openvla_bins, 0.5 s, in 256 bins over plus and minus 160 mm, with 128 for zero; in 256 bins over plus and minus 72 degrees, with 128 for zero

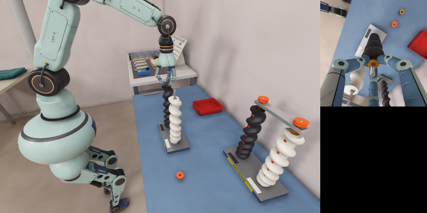R 35 -120 728, 4 83 56, 98 -15 16, 18, tips 0 -18 146, 14 8 146, -15 8 146. Base. Camera 619, -7 -83 -56

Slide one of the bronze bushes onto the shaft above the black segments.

128 128 128 128 128 128 41 128 119 131 138 134 132 117 135 132 128 128 128
